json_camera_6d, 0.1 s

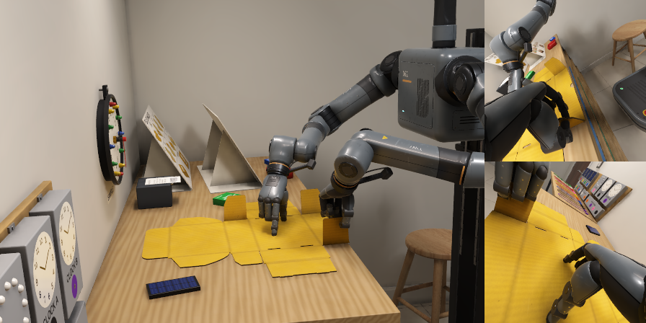R 97 174 1485, 4 98 21, -41 21 -89, 67, tips 15 -12 122, 28 100 125, 6 44 73, -13 40 66. L 246 163 1350, 5 97 22, 28 20 -94, 0, tips 17 -32 108, 24 -46 107, 6 -44 67, -13 -41 59. Base. Camera 1331, -5 -97 -23
{"right": {"position": [0.097, 0.174, 1.485], "rotation": [0.909, 0.050, -0.413, -0.414, 0.209, -0.886], "gripper": 0.067, "thumb": [0.015, -0.012, 0.122], "index": [0.028, 0.100, 0.125], "middle": [0.006, 0.044, 0.073], "ring": [-0.013, 0.040, 0.066]}, "left": {"position": [0.246, 0.163, 1.350], "rotation": [0.959, -0.106, 0.262, 0.279, 0.202, -0.939], "gripper": 0.000, "thumb": [0.017, -0.032, 0.108], "index": [0.024, -0.046, 0.107], "middle": [0.006, -0.044, 0.067], "ring": [-0.013, -0.041, 0.059]}, "base": [0.000, 0.000, 0.000]}

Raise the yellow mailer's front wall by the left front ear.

{"right": {"position": [0.098, 0.190, 1.490], "rotation": [0.908, 0.048, -0.416, -0.416, 0.235, -0.879], "gripper": 0.065, "thumb": [0.017, -0.009, 0.123], "index": [0.028, 0.102, 0.124], "middle": [0.006, 0.044, 0.073], "ring": [-0.013, 0.040, 0.066]}, "left": {"position": [0.219, 0.156, 1.346], "rotation": [0.957, -0.107, 0.271, 0.287, 0.201, -0.936], "gripper": 0.000, "thumb": [0.021, -0.055, 0.094], "index": [0.022, -0.028, 0.090], "middle": [0.006, -0.044, 0.064], "ring": [-0.013, -0.042, 0.057]}, "base": [0.000, 0.000, 0.000]}
